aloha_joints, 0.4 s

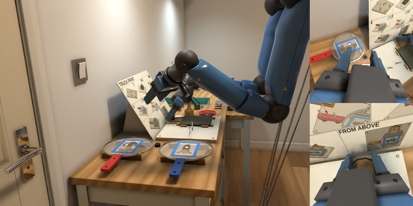R joints -8 3 99 -6 -65 9, 584 -166 44, 60 -1 -80, -1 -100 0, 52. L joints 14 4 124 36 -89 -36, 550 201 224, 65 -44 -62, -56 -83 0, 52. Torso joints 741. Base. Camera 257 1170 443, 28 -93 -23, -96 -27 -6
[0.252, 0.075, 2.163, 0.629, -1.552, -0.630, 0.55, -0.138, 0.049, 1.727, -0.100, -1.137, 0.158, 0.55, 0.741, 0.000, 0.000, 0.000]

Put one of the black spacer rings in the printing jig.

[0.251, 0.075, 2.163, 0.628, -1.552, -0.629, 0.55, -0.093, 0.066, 1.886, -0.056, -1.328, 0.078, 0.47, 0.740, 0.000, 0.000, 0.000]
